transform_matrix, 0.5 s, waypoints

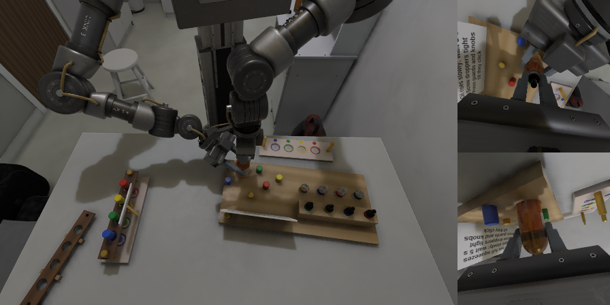R 482 -69 66, 53 66 -53, -78 63 0, 43. L 481 -71 121, 0 0 -100, -96 30 0, 21. Base. Camera 799 -193 666, -53 13 -84, 25 97 -1
right matrix: -0.330 -0.779 0.533 0.482 -0.411 0.627 0.662 -0.069 -0.850 0.000 -0.527 0.066; gripper: 0.043
left matrix: -0.296 -0.955 0.003 0.481 -0.955 0.296 0.001 -0.071 -0.002 -0.003 -1.000 0.121; gripper: 0.021
base: 0.000 0.000 0.000

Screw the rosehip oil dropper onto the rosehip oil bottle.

right matrix: -0.325 -0.790 0.520 0.482 -0.416 0.613 0.672 -0.068 -0.849 0.002 -0.528 0.066; gripper: 0.033
left matrix: -0.870 -0.493 -0.002 0.481 -0.493 0.870 -0.002 -0.072 0.003 -0.001 -1.000 0.121; gripper: 0.000
